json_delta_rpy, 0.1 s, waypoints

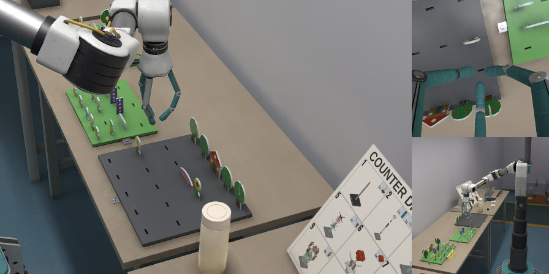R 550 -177 106, 2 2 -100, 77 64 3, 19, tips 0 -16 199, 13 8 199, -14 8 199. Base. Camera -99 -1442 1124, 43 67 -60, 86 -50 5

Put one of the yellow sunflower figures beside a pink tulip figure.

{"arm": {"position": {"x": 4.4, "y": -70.3, "z": -0.6}, "rotation": {"roll": -0.5, "pitch": 0.6, "yaw": -15.5}, "thumb": {"thumb_x": 0.0, "thumb_y": -1.0, "thumb_z": -0.8}, "index": {"index_x": -0.8, "index_y": -0.1, "index_z": -0.6}, "middle": {"middle_x": 0.6, "middle_y": 0.3, "middle_z": 0.2}}, "base": {"forward": 0.0, "left": -0.4, "turn_left": 0.0}}
